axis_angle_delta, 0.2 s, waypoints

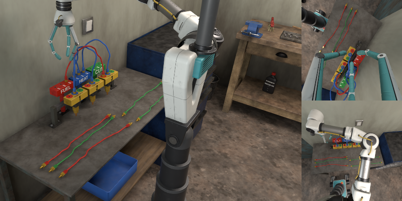R 571 -2 383, 1 3 -100, 100 -2 1, 41, tips 0 -26 199, 23 14 199, -23 13 199. Base. Camera -289 877 929, 38 -76 -53, -87 -49 8

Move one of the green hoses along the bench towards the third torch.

position: -6.5 8.1 -7.0; rotation: 0.17 0.01 0.98 11.9; gripper: 4.0; thumb: 0.0 0.1 0.0; index: 0.0 0.0 0.0; middle: -0.1 0.1 -0.1
base: 0.0 0.0 0.0
